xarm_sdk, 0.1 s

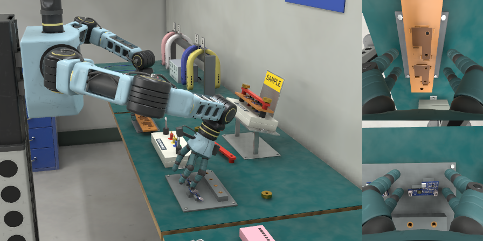R 392 -261 830, -49 0 -87, 0 100 0, 71, tips 19 -44 131, 19 44 131, -19 44 131, -19 -44 131. L 370 291 846, 1 0 -100, 100 1 1, 78, tips 19 47 131, 19 -47 131, -19 -47 131, -19 47 131. Base. Camera 81 -1548 1436, 22 92 -31, 97 -23 0
right.set_servo_cartesian([392.3, -260.7, 829.6, 179.7, -29.1, -179.9])
right.set_gripper_position(542)
right.move_thumb(18.7, -43.8, 130.9)
right.move_index(18.6, 43.6, 131.5)
right.move_middle(-18.6, 43.8, 131.2)
right.move_ring(-18.6, -43.5, 131.0)
left.set_servo_cartesian([369.9, 290.5, 845.8, 179.6, 0.1, 90.5])
left.set_gripper_position(592)
left.move_thumb(18.7, 47.2, 131.1)
left.move_index(18.6, -46.8, 131.3)
left.move_middle(-18.6, -47.3, 130.9)
left.move_ring(-18.6, 47.0, 131.2)
base.move(0.0, 0.0, 0.0)

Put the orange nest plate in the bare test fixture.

right.set_servo_cartesian([392.4, -260.5, 829.1, 179.7, -29.1, -179.8])
right.set_gripper_position(487)
right.move_thumb(18.7, -37.8, 131.0)
right.move_index(18.6, 38.6, 131.4)
right.move_middle(-18.6, 37.8, 131.2)
right.move_ring(-18.6, -37.6, 131.0)
left.set_servo_cartesian([370.1, 290.7, 845.7, 179.6, 0.1, 90.5])
left.set_gripper_position(597)
left.move_thumb(18.7, 48.0, 130.9)
left.move_index(18.6, -47.2, 131.3)
left.move_middle(-18.6, -47.5, 130.7)
left.move_ring(-18.6, 47.0, 130.8)
